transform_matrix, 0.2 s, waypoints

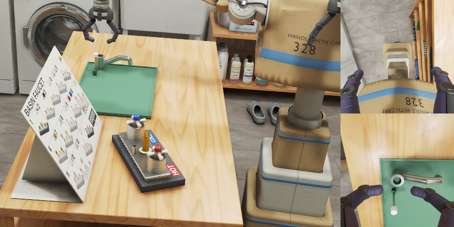R -113 -798 974, 0 0 -100, -7 100 0, 46, tips 0 -32 130, 0 31 131. L 283 -8 1226, 0 0 -100, 0 -100 0, 126, tips 0 75 146, 0 -74 147. Base. Camera 1870 -323 1810, -87 -8 -48, -13 99 8
right matrix: -0.998 -0.069 0.002 -0.113 -0.069 0.998 0.000 -0.798 -0.002 0.000 -1.000 0.974; gripper: 0.046; thumb: 0.000 -0.032 0.130; index: 0.000 0.031 0.131
left matrix: 1.000 0.000 -0.002 0.283 0.000 -1.000 0.003 -0.008 -0.002 -0.003 -1.000 1.226; gripper: 0.126; thumb: 0.000 0.075 0.146; index: 0.000 -0.074 0.147
base: 0.000 0.000 0.000

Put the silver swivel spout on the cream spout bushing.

right matrix: -0.997 -0.078 0.001 -0.111 -0.078 0.997 0.000 -0.797 -0.001 0.000 -1.000 0.971; gripper: 0.047
left matrix: 1.000 0.001 -0.002 0.283 0.001 -1.000 0.003 -0.008 -0.002 -0.003 -1.000 1.226
